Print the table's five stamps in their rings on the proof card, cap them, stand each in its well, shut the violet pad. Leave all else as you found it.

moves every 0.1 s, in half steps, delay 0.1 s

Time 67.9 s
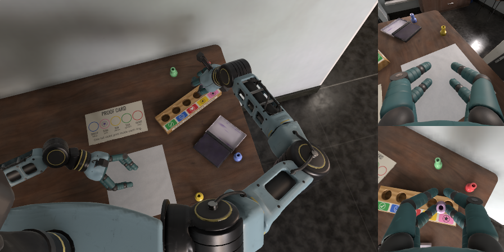C569 R493726381457582538568502574008t519487631i519512631m481513630r481487630e545666291 L435727301575564483477500403035t518526631i519474631m481474631r481525631e330676271

hold
hold
hold
R500500497
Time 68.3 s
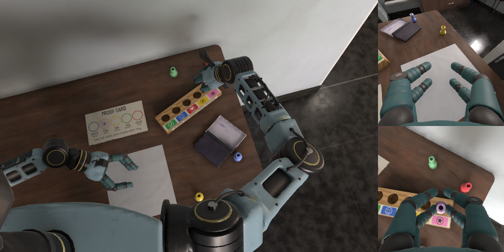C569 R495728384458582538568502573008t519487631i519512631m481513630r481487630e544667292 L435727301575564483477500403035t518526631i519474631m481474631r481525631e330676271

hold
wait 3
R501506498
R504516498502500501500
R504520498
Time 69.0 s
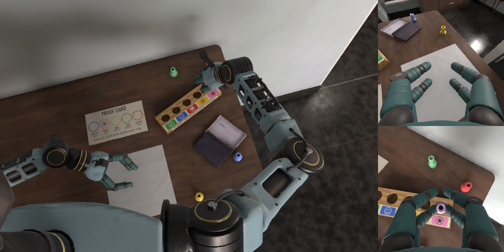C569 R495729384458582538568501573008t519487631i519512631m481513630r481487630e544667292 L435727301575564483477500403035t518526631i519474631m481474631r481525631e330676271

R504518498
R501516498
R500516497
R500516497
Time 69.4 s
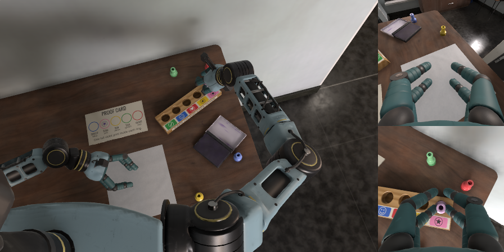C569 R496732384457582538568501573008t519487631i519512631m481513630r481487630e543669292 L435727301575564483477500403035t518526631i519474631m481474631r481525631e330676271

R500514497
R498510499
hold
hold
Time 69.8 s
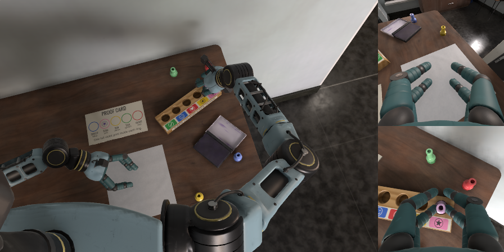C569 R495735383457582538568501573008t519487631i519512631m481513630r481487630e542670292 L435727301575564483477500403035t518526631i519474631m481474631r481525631e330676271

hold
R500500500m500487494r500513494
R500498500m500496498r500505498
R501494498t500499500i500501500m500501500r500499500
R504490495t500496500i500504500m500503500r500497500
R507478490t500495500i500505500m500504500r500496500
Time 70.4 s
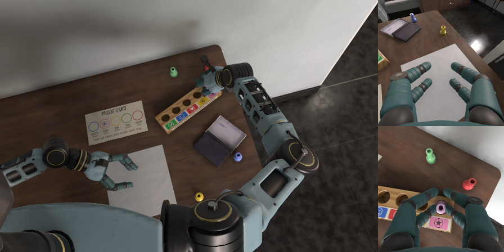C569 R496735383458582538568501573008t519487631i519512631m481514630r481486630e542670292 L435727301575564483477500403035t518526631i519474631m481474631r481525631e330676271

R513466490500502500500
R511450506500512500500t500496500i500504500
R508444529500526500500i500503500m500501501r500499501
R504456561501546498500m500501501r500499501
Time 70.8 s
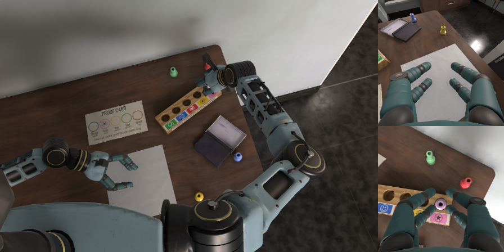C569 R497730383459582539570501571019t519482631i519517631m481518630r481482630e545668290 L435727301575564483477500403035t518526631i519474631m481474631r481525631e330676271

R505476584501560498500m500501501e461498546
R503496590503564500500e446504552
R501510581503560500500
R502522554503542500500
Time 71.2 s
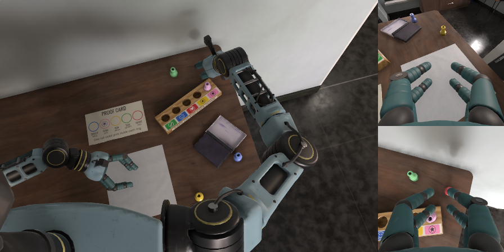C569 R499725396472582550588501547022t519480631i519519631m481519631r481481631e540667297 L435727301575564483477500403035t518526631i519474631m481474631r481525631e330676271

R501526528501524498500
R501522508501510498500
hold
hold
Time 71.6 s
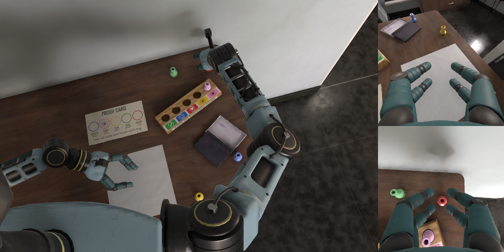C569 R499729403482582554595501530022t519480631i519519631m481519631r481481631e533668301 L435727301575564483477500403035t518526631i519474631m481474631r481525631e330676271

hold
hold
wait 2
R500518507t500498500i500503500m500503500r500497500
R498536516
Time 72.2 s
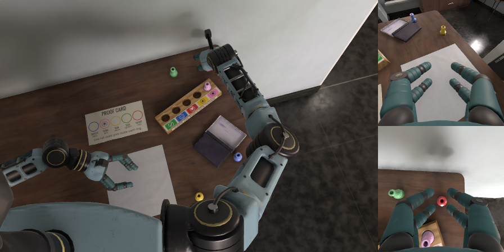C569 R499729403483582555596500529022t519480631i519519631m481519631r481481631e532669301 L435727301575564483477500403035t518526631i519474631m481474631r481525631e330676271

R496544519
R495536516
R496522512
R498510506
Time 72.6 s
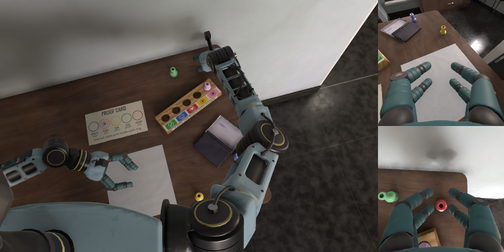C569 R499736406483582555596501530027t519478631i519522631m481522631r481478631e526670304 L435727301575564483477500403035t518526631i519474631m481474631r481525631e330676271

hold
hold
hold
Rt500509500i500492500m500492500r500508500
Ri500490500m500482494r500518494
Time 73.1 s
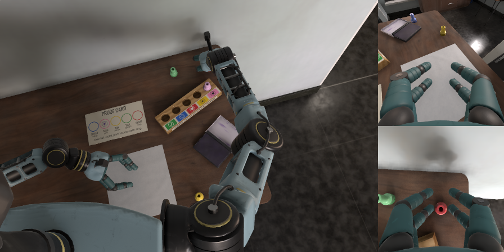C569 R498737407483582555596500529027t519479631i519522631m481522631r481478631e524670305 L435727301575564483477500403035t518526631i519474631m481474631r481525631e330676271

Rm500482493r500518493
Rm500482492r500518492
Rm500483492r500517492
Rm500483492r500517492
hold
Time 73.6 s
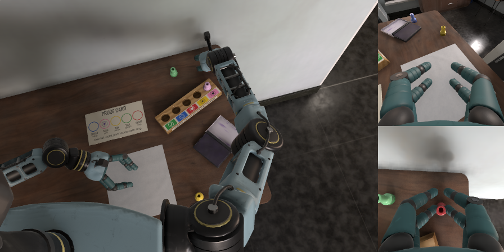C569 R498737407483582555596500529008t519487631i519512631m481514629r481486629e524670305 L435727301575564483477500403035t518526631i519474631m481474631r481525631e330676271

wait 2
R500494497
R500486497
R494462491500498500500
R485440476500492500500
R462436447500480500500
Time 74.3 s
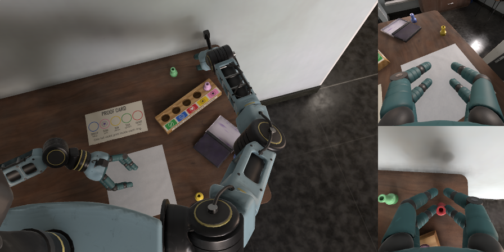C569 R498734407483582555595500530008t519487631i519512631m481514629r481486629e526670305 L435727301575564483477500403035t518526631i519474631m481474631r481525631e330676271

R439448414500466500500e566492459
R423468389500456500500e563494452
R417486375500452500500e556496452
R419496369499450502500
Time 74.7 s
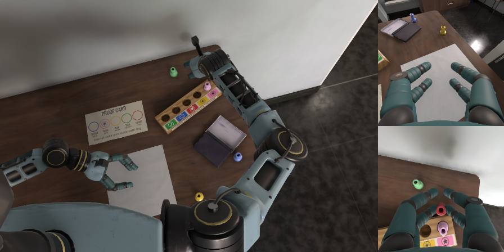C569 R488726392473582551588499548008t519487631i519512631m481514629r481486629e536669298 L435727301575564483477500403035t518526631i519474631m481474631r481525631e330676271

R425500363499448502500
R433500359499448502500
R440500357499448502500 L502500501
R448500353497448500500 L514508521502500504500
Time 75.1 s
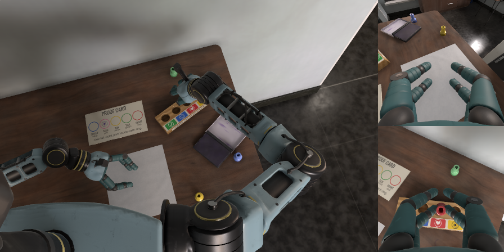C569 R475725369459582541570499571008t519487631i519512631m481514629r481486629e545668290 L435727301575564483477500403035t518526631i519474631m481474631r481525631e330676271

R455500351497448500500 L529518544503500510500
R463500350497448500500e537472460 L549530572504500515500
R472502351499448502500e536468462 L561538591504498518500
R481504363499454502500 L577538593504498518500
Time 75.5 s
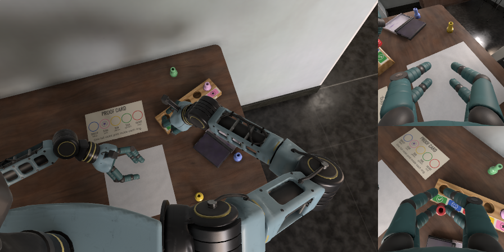C569 R467725344450582527546499589008t519487631i519512631m481514629r481486629e552665282 L440731310571568483477500403035t518526631i519474631m481474631r481525631e336680276

R486506379497460500500 L589536582505498516500
R489510412497470500500 L593524550505500514500
R492514441497480500500 L587514521
R494512468 L570504500
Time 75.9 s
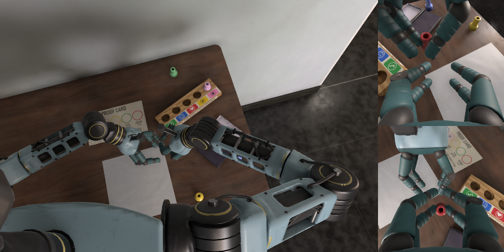C569 R465727325445582515526499597008t519487631i519512631m481514629r481486629e556661276 L455737323565575484477499403035t518526631i519474631m481474631r481525631e355685288

R496506485 L549500492
R498502493500498500500 L525498494
L510498497
hold
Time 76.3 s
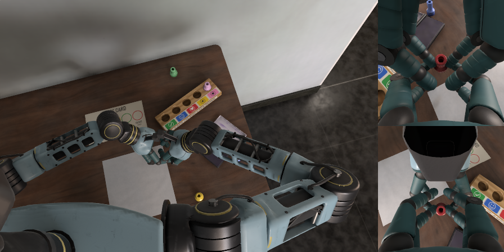C569 R465728322444582513523500597008t519487631i519512631m481514629r481486629e557661275 L463738322564576485477500403035t518526631i519474631m481474631r481525631e363686291

hold
hold
hold
R498498499
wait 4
L497500498
hold
hold
L497498498
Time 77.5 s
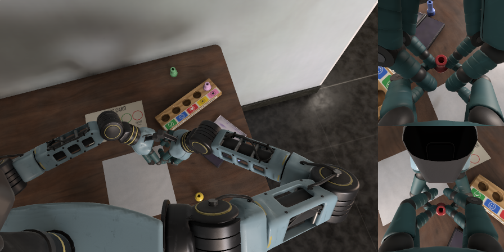C569 R465728322444582513523500597008t519487631i519512631m481514629r481486629e557661275 L463738322564575485477500403035t518526631i519474631m481474631r481525631e363686291

hold
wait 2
L500502500
L501504498
L501502498
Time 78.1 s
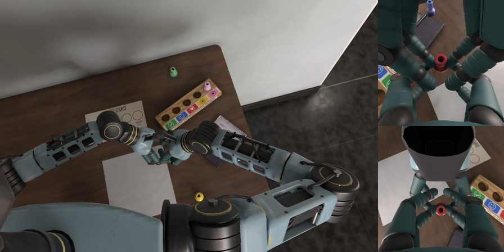C569 R465728322444582513523500597008t519487631i519512631m481514629r481486629e557661275 L463738322564575485477500403035t518526631i519474631m481474631r481525631e363686291

hold
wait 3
L501498498t500488500i500512500m500511500r500489500
Lt500492498i500512497m500512497r500488497
Lt500497500i500504500m500503500r500497500
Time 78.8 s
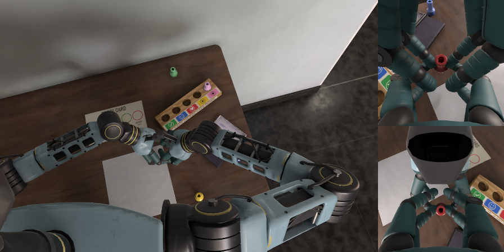C569 R465728322444582513523500597008t519487631i519512631m481514629r481486629e557661275 L463738322564575485477500403031t518523631i519476631m481476631r481524631e363686291

Li500499500m500504501r500497501
hold
Lr500497501
Lt500489496i500517494m500514494r500486494
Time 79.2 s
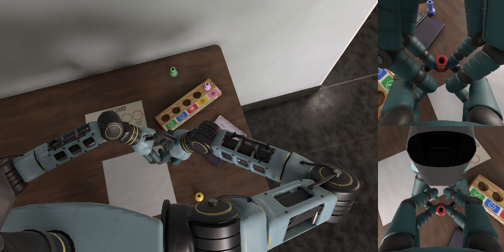C569 R465728322444582513523500597008t519487631i519512631m481513629r481486629e557661275 L464738322564575485477500403026t518521631i519479631m481483631r481517631e364686291

Lt500477490i500535483m500530482r500470482
L498500499500498500500t500468482i500546468m500540468r500460468
Li500544469m500530475r500470475
Lt500469483i500544469m500530476r500470476
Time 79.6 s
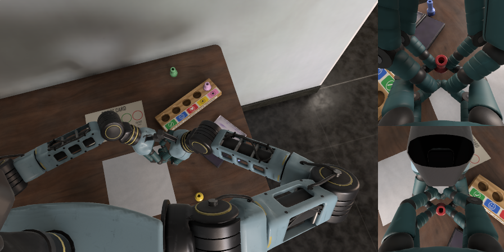C569 R465728322444582513523500597008t519487631i519512631m481513629r481487629e557661275 L464738322564575485478500403020t518518630i519482631m481495626r481505626e364687291

hold
R497496498 Li500545468m500531476r500469476
R497492498
R497486498
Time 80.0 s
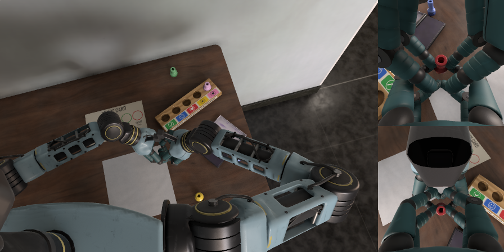C569 R465728322444582513523500597008t519487631i519512631m481514629r481487629e557661275 L464738322564575486478500402020t518518630i519482631m481495626r481505626e364687291

R500482497
R500480497
R500478497
R500478497 Lt500470484i500544469m500530476r500470477
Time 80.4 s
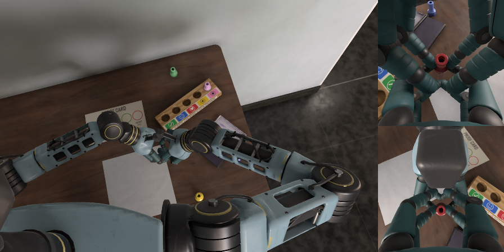C569 R464726322444582513523500597008t519487631i519512631m481514629r481487629e557660275 L463738322564575486478500402020t518518630i519481631m481495627r481505626e363686291

R498478499 L500498497
R514480498 L500498497502500507500
R544486495 L501498498506500519500
R580500497 L502498497510502537500
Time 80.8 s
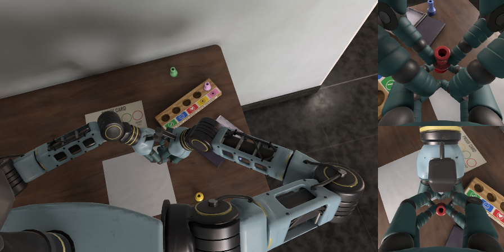C569 R465722322444582513523500597008t519487631i519512631m481514629r481487629e558658275 L464738322563576486478500402020t518518630i519481631m481495627r481505626e364686291

R610518507 L505498496513502552500
R623534520500500497500 L504500498515500564500
R621542526 L503500500517498568500t501471485m500530477r500471477
R599546525 L503500500516498565500
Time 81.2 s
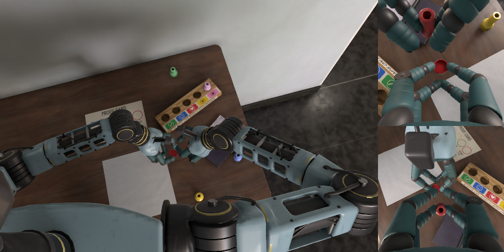C569 R481724323444582513523500597008t519487631i519512631m481514629r481487629e563648268 L464739322541591490477500403020t518518630i519481631m481495627r481505626e371683297

R565548517500500497500 L501500498514500558500e592466531
R535544506 L501506498511500546500
R513534502 L500516497508500529500
R503526500 L498520499505500516500
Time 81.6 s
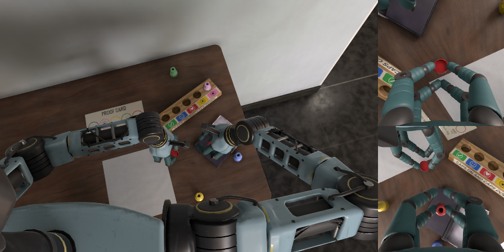C569 R495732327445583512522500597008t519487631i519512631m481514629r481487629e564647267 L464740322507600498478500402020t519518630i519481631m481495627r481505626e386678303

R497520498 L498516496
R497516498 L500510497
R500512497 L500504497
R500510497
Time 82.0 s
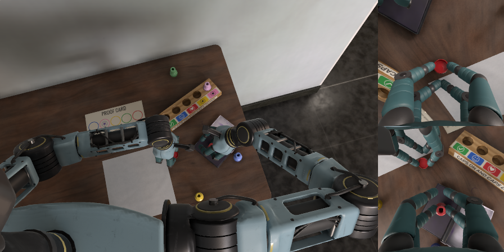C569 R496736327445583512523500597008t519487631i519512631m481513629r481487629e563649268 L464742322499600500478500402020t519518630i519481631m481495627r481505626e390678302

R500510497
hold
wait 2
R500502497 L498498499t499477490i500536479m500524484r500477484
R500494497 L498496499t500492497i500514495m500509495r500491495
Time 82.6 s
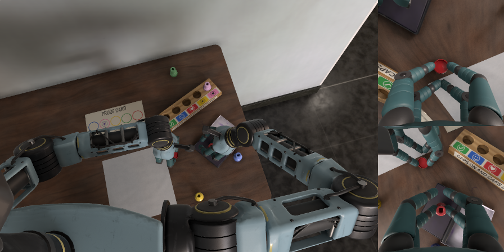C569 R496737327446583513523500597008t519487631i519512631m481513629r481487629e563650268 L464743322500600500478500402020t519518630i519481631m481495627r481505626e391678302

R500486497 L498494499t500501500i500499500m500499500r500501500
R496474499 L497490498500500497500t501503500i500497500m500497500r500503500
R484456505 L490470493498500493500t500505500i500496500m500496500r500505500
R466444512 L478450486496500485500t500508500i500494499m500486502r500514502
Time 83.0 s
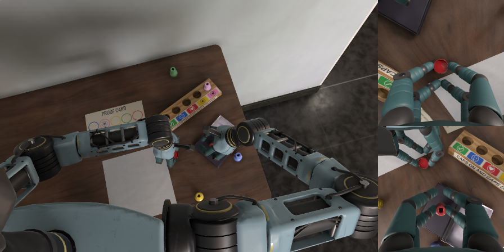C569 R496735327446583512523500597008t519487631i519512631m481513629r481487629e563648267 L464742322500600500478500403025t519520630i519479631m481493627r481507627e390678303

R436446529 L454446471492500467500t499507501i500495500m500485503r500515503
R405458546 L431454455488500449500t499502501i500498500m500487503r500513503
R383474559e456572572 L416466445485500436500m500492502r500508502
R374486565e442576584 L410474440483500432500m500495501r500505501
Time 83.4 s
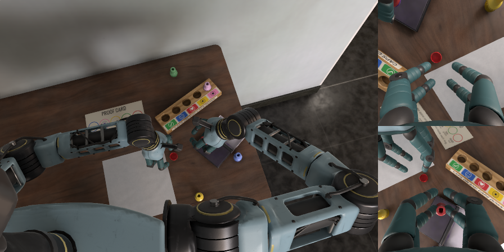C569 R487727331446583512522500597008t519487631i519512631m481513629r481487629e562651271 L458734318517599497478501402037t519527631i519474631m481479630r481521629e374680301

R372494564 L411480438482500431500r500503501
R374498565 L414482441483502432500
R373498562 L424484448486502439500
R372498564 L437488458488500449500
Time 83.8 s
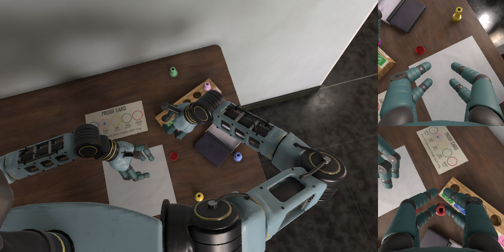C569 R465725343446583512522501597008t519487631i519512631m481513629r481487629e550664286 L444730308554583488478500403036t518526631i519474631m481475631r481525631e344681285

R375504563 L454492468490498463500e435466446
R380512563 L468496479494498475500
R399526551 L482498487496500485500
R420538540
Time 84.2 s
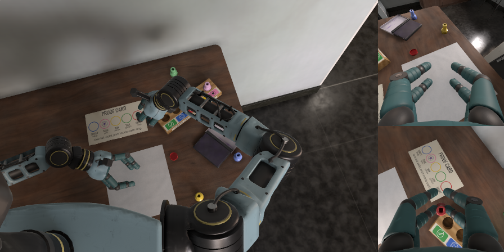C569 R444726354446583512522501597008t519487631i519512631m481513629r481487629e532672299 L436728302573567484478500402036t518526631i519474631m481475631r481526631e330675274

R453542522
R477538510
R496526502
hold
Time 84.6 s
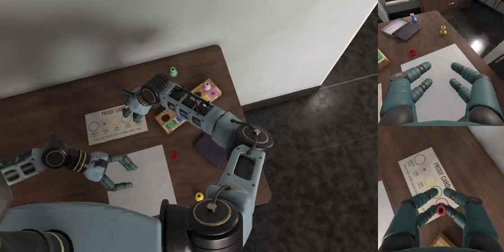C569 R433732360446583512522501597008t519487631i519512631m481513629r481487629e520675304 L434727301575564483478500402036t518526631i519474631m481475631r481526631e329674273

hold
hold
hold
hold
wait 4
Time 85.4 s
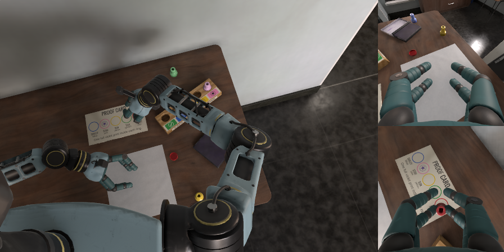C569 R433734360446583512523500597008t519487631i519512631m481513629r481487629e520676303 L435727301575564483478500403036t518526631i519474631m481475631r481526631e329674273

hold
L503498500
R501498498
hold
L501500498
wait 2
R496506499502500501500
R490514500502500504500
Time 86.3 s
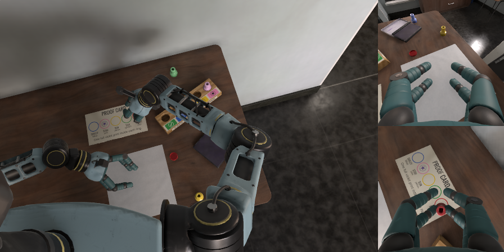C569 R433734360446583512523500597008t519487631i519512631m481513629r481487629e520676303 L435727301575564483478500403036t518526631i519474631m481475631r481526631e330674273

R490516500
R494516501
R498514499502500501500
R501516498
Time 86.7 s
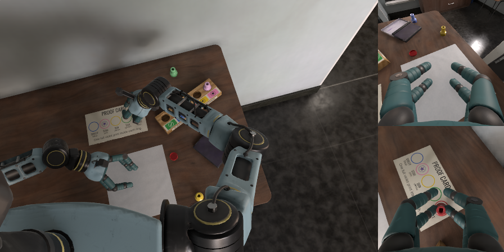C569 R431736360444582513523500597008t519487631i519512631m481513629r481487629e518677303 L435727301575564483478500403036t518526631i519474631m481475631r481526631e330674273

R501514498
R501514498
R501512498
R501514498e496498502
